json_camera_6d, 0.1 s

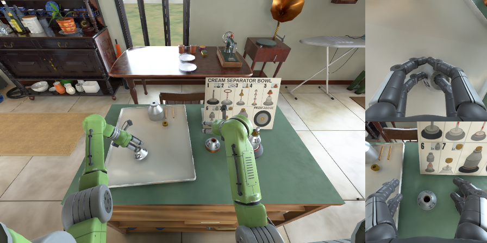R 163 23 724, -3 -1 100, 100 -3 3, 110, tips 19 -63 147, 18 63 146, -18 63 146, -18 -63 147. L -232 125 787, 47 44 77, 71 33 -62, 0, tips 18 8 146, 18 -6 145, -18 -7 145, -18 10 146. Base. Camera 692, 0 -70 -72
{"right": {"position": [0.163, 0.023, 0.724], "rotation": [-0.032, -0.999, -0.010, 0.999, -0.032, 0.027], "gripper": 0.110, "thumb": [0.019, -0.063, 0.147], "index": [0.018, 0.063, 0.146], "middle": [-0.018, 0.063, 0.146], "ring": [-0.018, -0.063, 0.147]}, "left": {"position": [-0.232, 0.125, 0.787], "rotation": [0.527, -0.835, 0.156, 0.709, 0.331, -0.623], "gripper": 0.000, "thumb": [0.018, 0.008, 0.146], "index": [0.018, -0.006, 0.145], "middle": [-0.018, -0.007, 0.145], "ring": [-0.018, 0.010, 0.146]}, "base": [0.000, 0.000, 0.000]}

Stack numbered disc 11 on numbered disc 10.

{"right": {"position": [0.164, 0.063, 0.765], "rotation": [-0.030, -0.999, -0.012, 0.999, -0.030, 0.031], "gripper": 0.110, "thumb": [0.019, -0.062, 0.147], "index": [0.018, 0.063, 0.147], "middle": [-0.018, 0.063, 0.147], "ring": [-0.018, -0.063, 0.147]}, "left": {"position": [-0.232, 0.125, 0.787], "rotation": [0.527, -0.835, 0.156, 0.708, 0.331, -0.624], "gripper": 0.000, "thumb": [0.018, 0.006, 0.145], "index": [0.018, -0.004, 0.144], "middle": [-0.018, -0.006, 0.145], "ring": [-0.018, 0.007, 0.145]}, "base": [0.000, 0.000, 0.000]}
